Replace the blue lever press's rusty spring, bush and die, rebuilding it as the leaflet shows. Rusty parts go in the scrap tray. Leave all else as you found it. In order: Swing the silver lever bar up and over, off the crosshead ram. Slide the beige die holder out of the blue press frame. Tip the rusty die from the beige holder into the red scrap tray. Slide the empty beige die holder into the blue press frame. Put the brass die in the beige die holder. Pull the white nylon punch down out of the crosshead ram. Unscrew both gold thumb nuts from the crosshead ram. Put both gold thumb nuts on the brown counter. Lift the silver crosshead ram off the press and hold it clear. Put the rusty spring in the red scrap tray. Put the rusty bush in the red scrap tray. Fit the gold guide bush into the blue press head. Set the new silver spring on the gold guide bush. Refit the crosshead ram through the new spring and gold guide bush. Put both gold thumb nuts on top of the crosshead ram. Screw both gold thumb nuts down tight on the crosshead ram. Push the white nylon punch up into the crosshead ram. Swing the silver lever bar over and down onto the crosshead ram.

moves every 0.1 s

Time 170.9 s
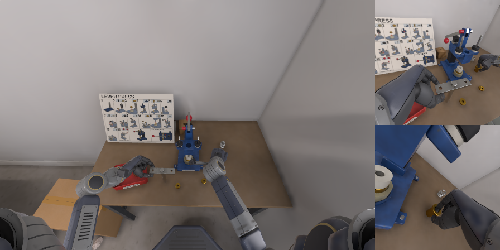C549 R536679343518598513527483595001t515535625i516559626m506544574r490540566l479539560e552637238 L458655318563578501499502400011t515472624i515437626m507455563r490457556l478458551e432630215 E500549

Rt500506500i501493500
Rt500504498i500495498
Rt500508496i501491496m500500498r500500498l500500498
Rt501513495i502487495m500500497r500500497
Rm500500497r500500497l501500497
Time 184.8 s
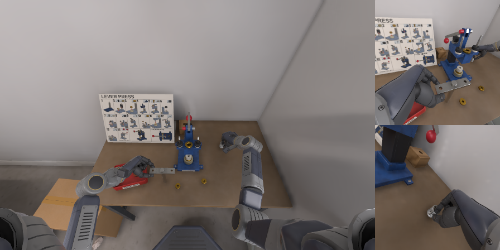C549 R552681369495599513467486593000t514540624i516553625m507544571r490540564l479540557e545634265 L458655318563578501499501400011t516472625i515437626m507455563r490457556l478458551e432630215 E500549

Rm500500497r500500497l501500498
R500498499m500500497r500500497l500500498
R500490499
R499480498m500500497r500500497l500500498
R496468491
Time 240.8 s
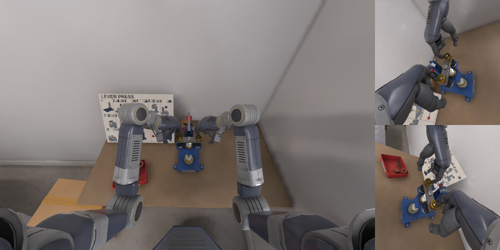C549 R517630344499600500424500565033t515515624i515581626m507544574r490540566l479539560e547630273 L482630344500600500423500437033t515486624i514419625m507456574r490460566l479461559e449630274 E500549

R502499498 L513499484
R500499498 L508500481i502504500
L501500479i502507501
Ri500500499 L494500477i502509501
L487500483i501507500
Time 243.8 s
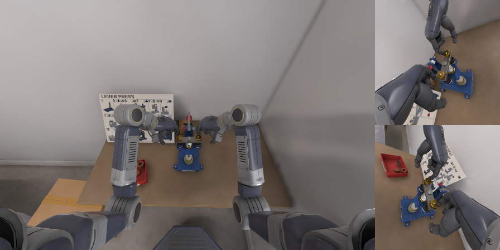C549 R517630344500600500424500565032t515515624i515579626m507544574r490540566l479539560e547630274 L478630343500600500423500437033t515486624i515419626m507456574r490460566l479461559e448630273 E500549

Li501500500
Li501503500
L499499499
hold
L501499499
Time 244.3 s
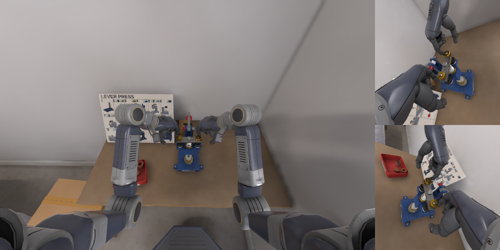C549 R517630344500600500424499565032t515515624i515579626m507544574r490540566l479539560e547630274 L478630344500600500423500437033t515486624i515420626m507456574r490460566l479461559e448630274 E500549

L507499499
Ri500499499 L513499498
L515499494
L515500487
L513500481
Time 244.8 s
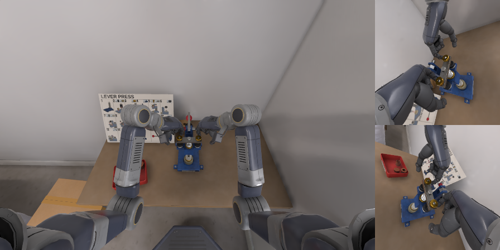C549 R517630344500600500424500565031t515515624i515578625m507544574r490540566l479539560e547630273 L483630343500600500423500436034t515486624i514418626m507456574r490460566l479461559e449631272 E500549

L507499478i502505500
Ri500500501 L500499476i503509500
L492500478i502510499
Ri501500500 L484501488i501504500
Ri501499500 L480501499i500499500
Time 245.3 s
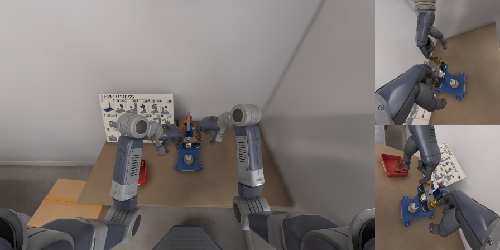C549 R517630344499600500424499565032t515515624i515580626m507544574r490540566l479539560e547630274 L482630333500600501423501436031t515486624i516423625m507456574r490460566l479461559e448633267 E500549

L488500509
L498499514i499498500
L498499514
L494500515i498495500
L495500519i497491501
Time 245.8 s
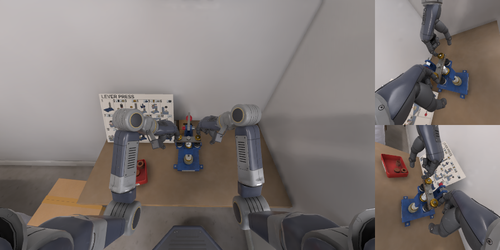C549 R517630344499600501424499565033t515515624i515581626m507544574r490540566l479539560e547630275 L478630339500600500422500437028t515486624i517430625m507456574r490460566l479461559e447632272 E500549

Ri501497500 L500501519i497487501
L502502512i497488500
L502500502i500496500
Li501502500
Ri499500500
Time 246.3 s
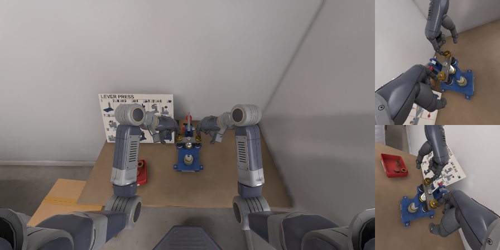C549 R517630344500600500424499565032t515515624i515579626m507544574r490540566l479539560e547630273 L478630344500600500423500437034t515486624i514418625m507456574r490460566l479461559e448630273 E500549

Li501503500
hold
Ri501499500
R500499499
L500499499
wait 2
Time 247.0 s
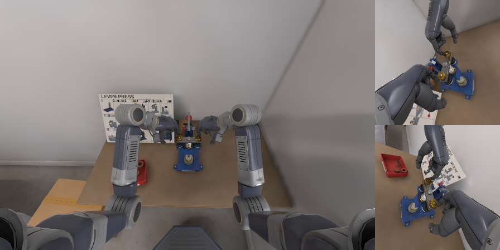C549 R517630344500600500424500565032t515515624i515579625m507544574r490540566l479539560e547630274 L478630344500600500423500436032t515486624i515421625m507456574r490460566l479461559e448630274 E500549

Ri500499499
hold
hold
Ri501500500
hold
hold
hold
hold
Ri500499501
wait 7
Ri500499499
hold
hold
hold
hold
hold
hold
Ri501500501
hold
hold
hold
hold
R509500496i500499500 L506499500
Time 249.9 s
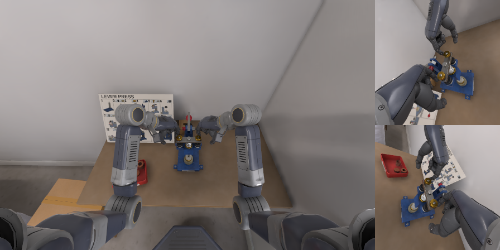C549 R517630344499600500424499565032t515515624i515580626m507544574r490540566l479539560e547630274 L478630344500600500423500436032t515486624i515421625m507456574r490460566l479461559e448630274 E500549

R517500492 L513499499
R514499486 L516499494
R505499481 L516499487
R494499486 L513500481
R486499493 L506500478
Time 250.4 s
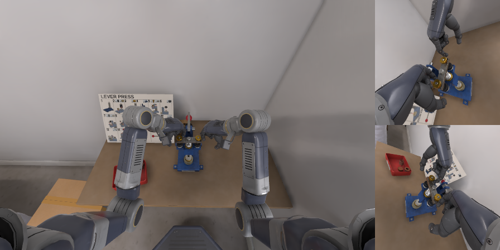C549 R521630337499600500424499565032t515515624i515579626m507544574r490540566l479539560e548632269 L485630340500600501423500436036t515486624i513415625m507456574r490460566l479461559e449631271 E500549

R485499494 L499500476i503508500
R484500491i500504500 L490500480i501506500
R482501493i500507500 L483500489
R481501499i500508500 L480500499i500499500
R486500507i500508500 L487500509
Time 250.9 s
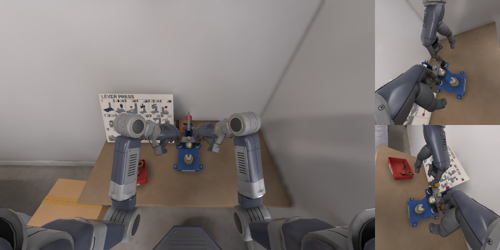C549 R513630336500600500424499565032t515515624i515579625m507544574r490540566l479539560e547633269 L480630334500600501423501436032t515486624i516422625m507456574r490460566l479461559e448633267 E500549

R494500513i500501500 L497500515
R503500515i500499500 L499499515
R510500515 L495500515i498495500
R515500514 L497501517i497492500
R518500511i499495500 L502501517i497490500
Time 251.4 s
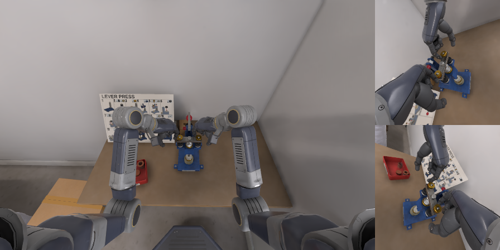C549 R513630343500600500424499565034t515515624i516584625m507544574r490540566l479539560e547631274 L478630341500600500423501437030t515486624i516426625m507456574r490460566l479461559e448631273 E500549

R513500504 L504500510i498491500
Ri499495500 Li500499500
Ri500499500 Li501502500
Ri500501500
hold
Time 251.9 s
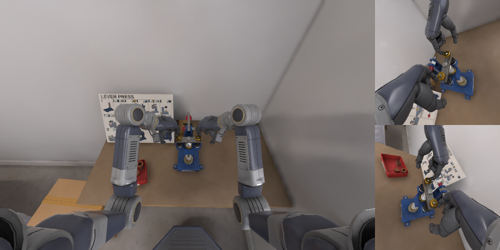C549 R517630344499600500424499565031t515514624i514578625m507544574r490540566l479539560e547630274 L478630344500600500423500437033t515486624i515420625m507456574r490460566l479461559e448630274 E500549

hold
hold
R499499499
R499499499
hold
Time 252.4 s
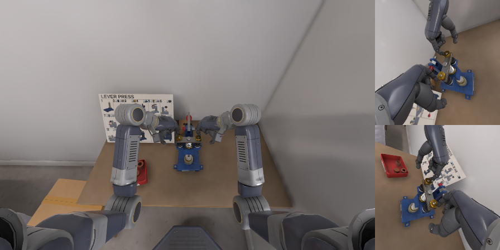C549 R517630344500600500424499565032t515515624i515579625m507544574r490540566l479539560e547630274 L478630344500600500423500436033t515486624i515420625m507456574r490460566l479461559e448630274 E500549

hold
R500492499t500505501i500495500 L500492499500500499500t500495500i500505500
R500484499499501502500 L500484499500498498500
R501486500495503507500t500505500i500495500 L500486500498495493500i500505500
R501493501492504512500i500497500 L500493499497492487500t500501500i500500501
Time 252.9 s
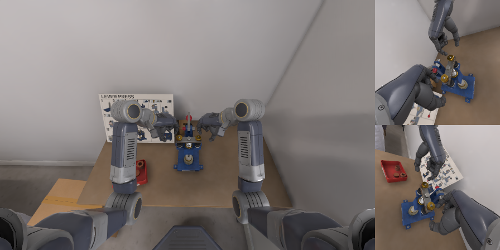C549 R517625344492600495426497567024t515520624i515574626m507544574r490540566l479539560e547629277 L479625344508600499426505433026t515482624i515425625m507456574r490460566l479461559e448629276 E500549

R501498502491505514500t501507499i501492499m500500499r500500498l500501498 L499498499497490485500t500496500i500504500r500500499
R502500502490505515500t500501500i500497500m500500501r500501500l500500499 L498500499497489485500t500498500i500502500r499500500
R502502501490505515500i500501500r500500501 L499501499496489485500t500496499i500504499
R501502501491505514500r500500501l500500501 L499502498496489485500t500492499i501509499m500500498r500500498l500500499
R501503501491506514500 L499502498497489485500t500500501i500500501m500500501r501500500l500500501
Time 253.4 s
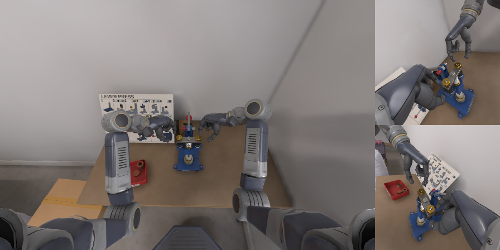C549 R516625345465592480434491575021t515521624i515572625m507544574r490540566l479539559e547629278 L479626344536593497445518418016t515476624i515432625m507456573r490460565l479460559e448633268 E500549

R501503501490506514500t500499500 L500502498497490485500t500502501i500497501r500500501
R501503501490505515500 L500502498497490485500r500500501
R501503501491505515500 L499503498497489485500
R501503501491505514500 L500503498496489485500
R501503500491505514500 L500502498496490485500
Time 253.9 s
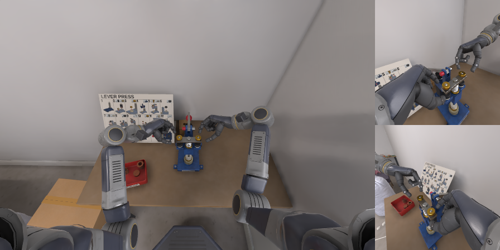C549 R516627346440573469445489583022t515521624i515573625m507544575r490540566l479539560e547629276 L480627343561579501469525408022t515479625i515427626m507456575r490460566l479461560e448636257 E500549

R501503500490506514500 L500502498497490485500
R501504500490506514500 L500503498497489485500
R500504500491505514500 L500503498497489485500
R500503501491505514500 L500503497497489485500
R500504500490505515500 L500503497496490485500
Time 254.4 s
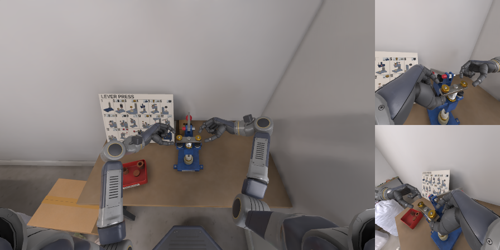C549 R515628346421551465455492589022t515521624i515573625m507544575r490540566l479539560e546631273 L481628343578561510493525403022t515479625i515427626m507456575r490460566l479461560e447637244 E500549

R500504500490505515500 L500503498496490485500
R500504500491506514500 L501503498497489485500
R500504500491506514500 L501503497497489485500
R497505499491505514500 L501503497497489485500
R494506497491504513500 L502503497497490485500
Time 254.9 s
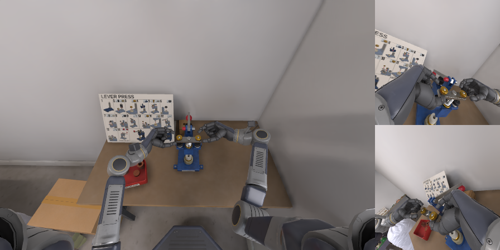C549 R514629347407518467467498594022t515521624i515573625m507544575r490540566l479539560e545633268 L482629343590536525521515403022t515479625i515427626m507456575r490460566l479461560e445636231 E500549

R490507496494503508500 L502503497497490485500
R487506495498502503500 L501503497496489485500
R490503496 L503504498496489485500
R496501497500500500500 L507505499497490486500
L511507502498494491500
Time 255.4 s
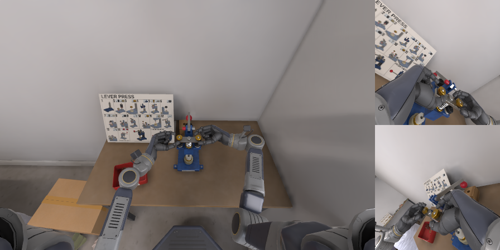C549 R510631345406512469469500595022t515521624i515573625m507544575r490540566l479539560e545634263 L484630343590514540541501409022t515479625i515427626m507456575r490460566l479461560e442634222 E500549

L514507505
L510503504500499499500
hold
R500499499
hold
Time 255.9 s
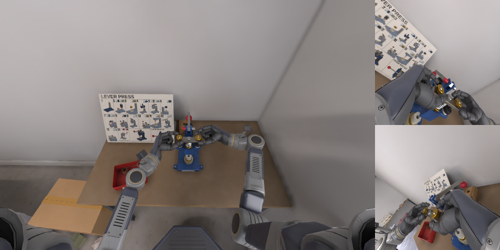C549 R510631345406512469469500595022t515521624i515573625m507544575r490540566l479539560e545634263 L487632345590512542542500409022t515479625i515427626m507456575r490460566l479461560e442634223 E500549

hold
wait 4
R501499498 L500499498
hold
hold
hold
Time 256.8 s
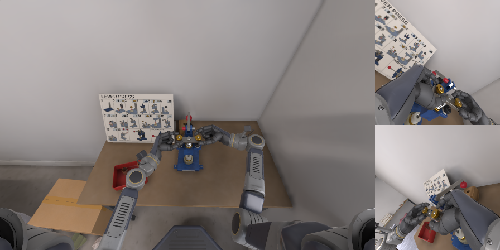C549 R510631345406512469469500595022t515521624i515573625m507544575r490540566l479539560e545634263 L487631345590512542542500409022t515479625i515427626m507456575r490460566l479461560e441634223 E500549

R501498499t500508500i500492500 L500498498501501500500t500490500i500510500
R502498499500499500500t500512500i500488500 L499497498t500486500i500513500
R502498499t500512500i501488500 Lt500495499i500506499
Rt501503499i501495499m499500499 Lt501486496i502514496m500500498r500500499l500500499
Rt502518493i504480492m500500497r500500498l500500498 Lt503470488i505529487m500500497r500500497l500500497
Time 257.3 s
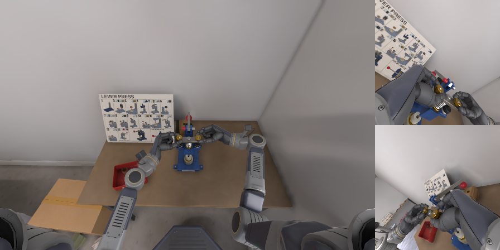C549 R511631345406512468468500595011t515528625i515566626m506544574r490540566l479539560e545634263 L487631344590512541541500409011t515471624i515435626m507456574r490460566l479461560e441634222 E500549

Rt504533485i506466483r500500497 L500499498t506457478i509540477m500500497
Rt505540480i507461478m500500497r500500497l501500497 Li507540477m500500497r500500497l501500497
Rm500500497r500500497 Lm500500497r500500497l501499498
Rt505540479i507460477m500500497r500500497l501501498 Lm500500497r500500497l501499498
Rm500500497r500500497l500500498 Lm500500497r500500497l500500498
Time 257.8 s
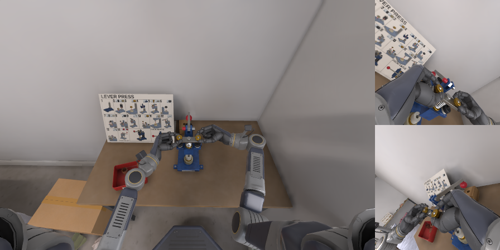C549 R511631345406512468468500595008t515531624i516564625m507544569r490540562l479540556e545634263 L487631344590512541541501409008t515469624i515436625m507456569r490460561l479460555e441634222 E500549

Rm500500497r500500497l500500498
Lm500500497r500499497l500500498
R500499499501501500500t506539480i508459477m500500497r500501497l500501498 L499500499500501500500
R501499498501505500500 L498500500500505500500m500500497l500499498
R501499497500510501500m500500497l500501498 L498500501500510500500m500500497r499499498l500499498
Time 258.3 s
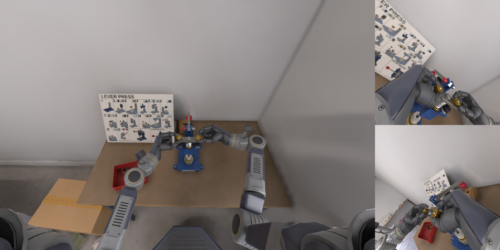C549 R511631345405513471471500596008t515531623i515565625m507544565r490541558l479540553e545635261 L487631344592512538538501408008t515469624i515435625m507456565r490459558l479460553e442634223 E500549

R501500497500513501500m500501498r499501499 L498500501500513500500
R501499497500512500500 L498499501500512500500
R501499498500507500500m500501499r500501499l500501499 L499499500500508500500m500499499r500498499
R501499499500503500500
hold
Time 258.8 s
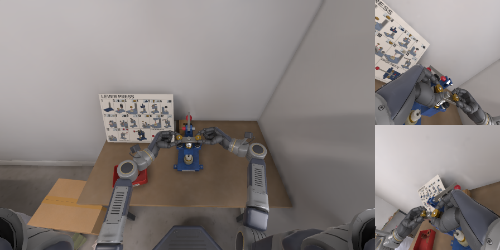C549 R511631345402512487486500599009t515531623i515565625m507545563r490542556l478542551e546636251 L487631345597512523523501403009t515469624i515436625m507455562r490457556l478459551e444636230 E500549

Rr499501499
R500499499500501500500 L499499499500501500500
R500499498500505500500 L498500500500505500500
R500500498500510500500 L498500501500510500500
R500500497500513500500 L498499501500513500500
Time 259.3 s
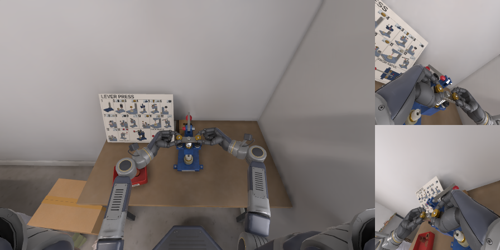C549 R511631345401512492492500600009t515531623i515565625m507545563r489543556l478542551e547637247 L487631345598512518518501402009t515469624i515436625m507455562r490457556l478459551e445636233 E500549

R500499497500513500500 L498499501500513500500
L498499501500508500500
hold
R501499499500501500500
hold
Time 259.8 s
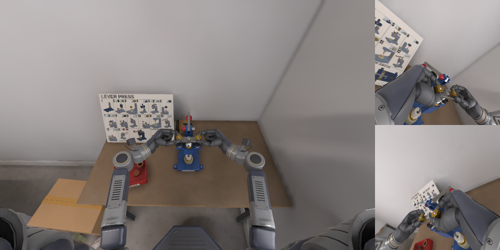C549 R511631345401512505506500600009t515531623i515565625m507545563r489543556l478542551e549637239 L487631345599512505505501400009t515469624i515436625m507455562r490457556l478459551e446637240 E500549

hold
R501500499500506500500 L499500500500506500500
R502500497500511500500 L500500501500511500500
R501500497500513500500 L500499502500513500500
R501499497500512500500 L500499502500513501500
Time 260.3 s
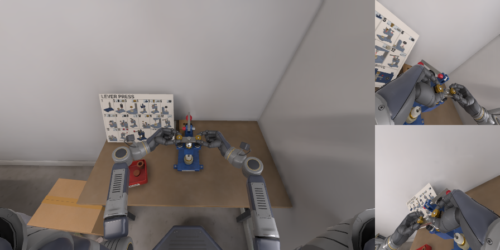C549 R511631345402512518518500598009t515531623i515565625m507545563r489543556l478542551e553636232 L487631345599512492492501400009t515469624i515436625m507455562r490457556l478459551e447637247 E500549

R501499498500508500500 L500499500500508501500
hold
L499499499500501500500
hold
R502499499500501500500 L500500499500502500500
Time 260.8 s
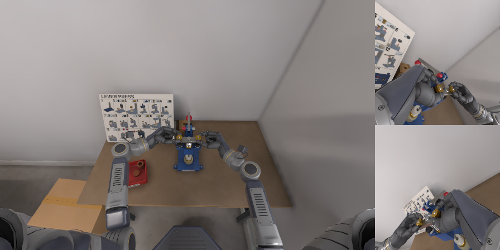C549 R511631344404512524525500597009t515531623i515565625m507545563r489543556l478542551e554635229 L487631345598512486486501401009t515470624i515436625m507455562r490457556l478459551e447637251 E500549

R501500498500506500500 L500500500500506500500
R501500497500511500500 L500499501500511500500
R501500497500513500500 L500499501500513500500
R501500497500512500500 L500499501500513500500
R501499497501508500500 L500499500500508500500
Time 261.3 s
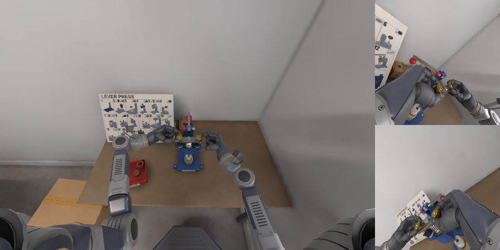C549 R511631344409512540540500591009t515531623i515565625m507545563r489543556l478542551e558634223 L487631345594512469469501405009t515470624i515436625m507455562r490457556l478459551e447635261 E500549

hold
hold
hold
Rt503523491i504475490 Lt503475491i504524491
Rt500502500i500497500 Lt500498500i500502500
Rt500499500i500501500 Lt500501500i500499500
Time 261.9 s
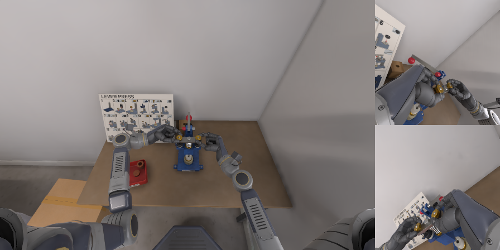C549 R511631344410512543543499590011t514529624i515566626m507545563r489543556l478542551e559633222 L487631345594512468467501405012t515472625i515435625m507455562r490457556l478459551e447634262 E500549

Rt500498500i500503500 Lt500502500i500497500
Rt500498499i500503499 Lt500503499i500497499
Rt501493500i501507500m500499502r500499502l500499501 L500500499t500509499i500494500m500501502r500501502l500501502
Rt501492500i500506500m500499506r500499504l501498503 Lt500508500i500491500m500502507r500502504l500501503
Rt501494501i500503500m500498507r501497504l501498506 Lt500505500i500495500m500502507r500503505
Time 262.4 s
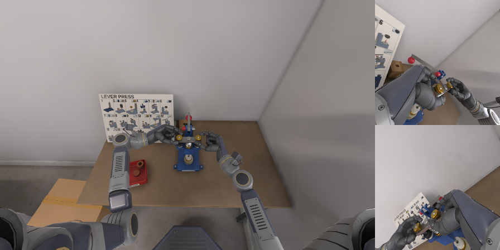C549 R511631344410512543543499590022t515522624i515573625m507544567r490541559l478540553e559633222 L487631345594512467467501406023t515480624i515426625m507457567r490459559l478460553e447634263 E500549

Rm500499507r500499505l500500504 Lt500501500i500500501m499501507r500501506l501501505
Rm500500506l500500503 Li500502500m499500505
Rt500501500r500500502l500500502 Lr500500504l500500503
Rr500500502 Li500501500l500500502
R500500500500497500500r500500502l500500502 L500499498500498500500t500499500m500499502r500500502
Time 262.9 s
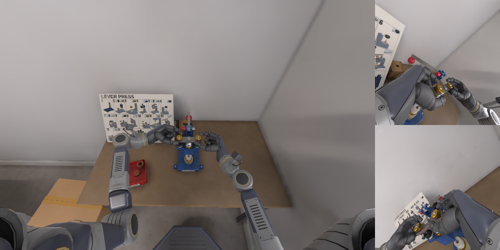C549 R511631344410512542543500591023t515521624i515573625m507543574r490540563l478540558e559633222 L487631345594512467467501406023t515480624i515427625m506457573r490460565l478461558e447634263 E500549

R501500501500491500500r500500502 L500499497500492500500
R501500502500486500500r500500502l501500501 L500500497500486500500r500500501l501500501
R501499502500484500500r500500502l501499501 L500500496500483500500
R500499502500482500500 L500500495500482500500
R500499502500482500500 L500499495500482500500
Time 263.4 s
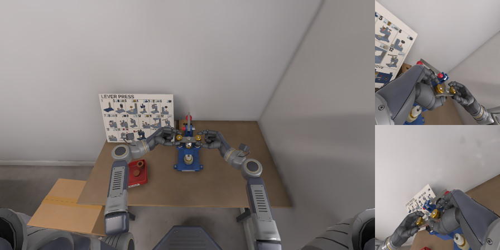C549 R511631345402512516516500599022t515521624i515573625m507543574r490540566l479539560e553636232 L487631345599512494494500400022t515479624i515427626m506456574r490460566l479461559e447637248 E500549

R500499503500482500500 L500499496500482500500
R500499503500482500500 L500499496500482500500
R500500502500482500500 L501500496500482499500
R499500502500482500500 L501500496500482499500
R499499502500482499500e488494543 L501499496500483500500
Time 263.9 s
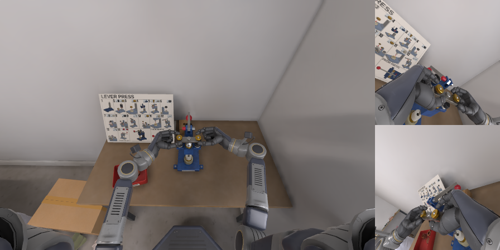C549 R511631345402511483483500598022t515521624i515573625m507543574r490540566l479539560e545636252 L487631345595512527528500404022t515479624i515427626m506456574r490460566l479461559e444636229 E500549

R499499502500483499500 L501499496500484500500
R499499501500487500500 L500499497501487500500
R500499500
hold
hold
